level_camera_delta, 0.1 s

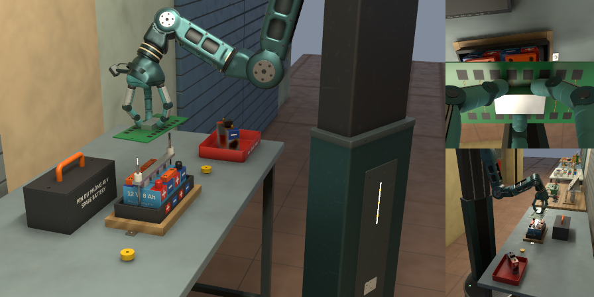R -184 449 1416, 2 100 -1, 81 -2 58, 35, tips 0 -24 151, 21 12 151, -26 15 153. Base. Camera 1450, 0 35 94, 100 0 0

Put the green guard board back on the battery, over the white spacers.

R506507467499492500485t500505498i493496497m511493496 B500500500
